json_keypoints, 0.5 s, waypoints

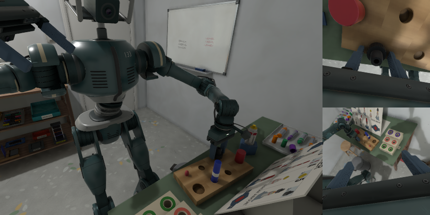R 335 -211 449, 47 57 -68, 68 -72 -13, 110. L 455 277 40, -1 0 -100, -5 -100 0, 54. Base. Camera 738 -234 496, -72 55 -43, 60 80 2
{"right": {"points": [278.8, -279.5, 530.4, 290.5, -164.5, 457.8, 379.4, -257.7, 440.7]}, "left": {"points": [456.6, 276.2, 160.4, 453.6, 239.5, 40.3, 457.4, 313.8, 40.6]}, "base": [0.0, 0.0, 0.000]}

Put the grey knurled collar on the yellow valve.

{"left": {"points": [456.9, 276.1, 160.3, 454.5, 249.7, 40.3, 457.4, 303.3, 40.4]}}
